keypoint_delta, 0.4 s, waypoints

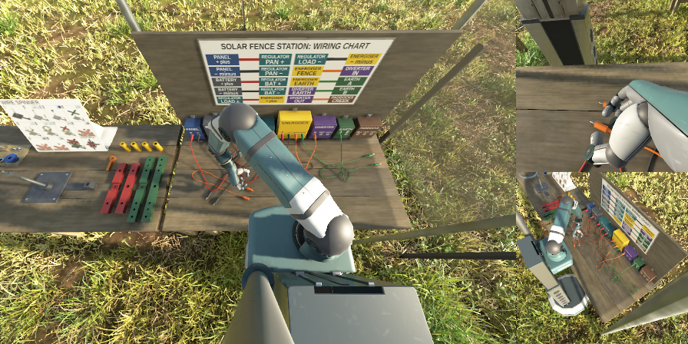R -51 809 347, 68 72 13, -22 38 -90, 17, tips 17 24 106, 17 70 108, 7 44 74. Base. Head 0 64. Camera 896, 0 90 44, 100 0 0

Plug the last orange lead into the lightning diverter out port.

R471512469456531514482512517t499500500i499500499m500500499 B500500500
